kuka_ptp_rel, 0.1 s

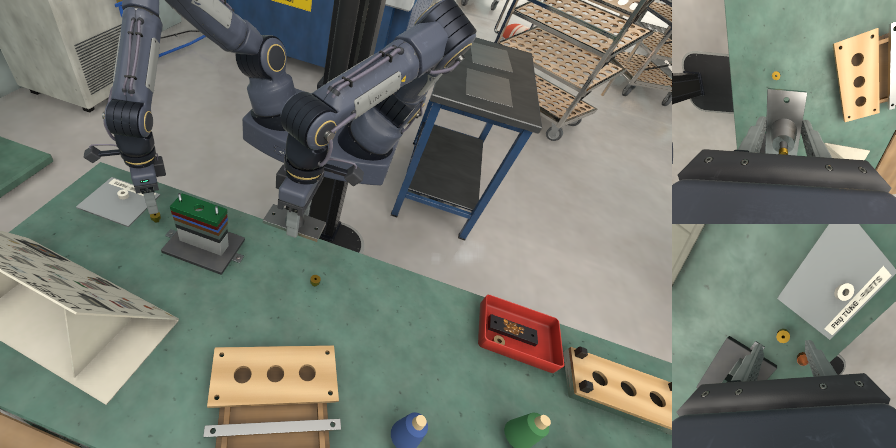R joints 17 41 12 94 -38 49 -115, 500 -282 877, 0 0 -100, -74 -67 0, 60. L joints -10 41 12 74 -28 75 -61, 545 107 1032, 0 1 -100, 100 0 0, 50. Torso joints 536. Base. Camera 1032 253 1576, -68 -10 -73, -31 94 16

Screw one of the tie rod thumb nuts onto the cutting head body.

R: GRIP(31.6)
L: GRIP(39.7)
